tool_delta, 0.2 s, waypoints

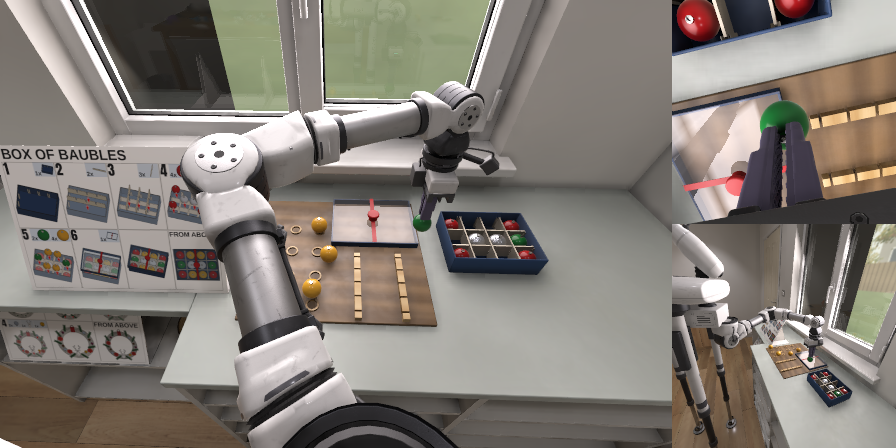R 189 429 463, 0 100 0, -3 0 -100, 5. Base. Head 16 45. Camera 559, 0 71 71, 100 0 0

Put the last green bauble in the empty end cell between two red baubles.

R550492501500500500502 B500500500
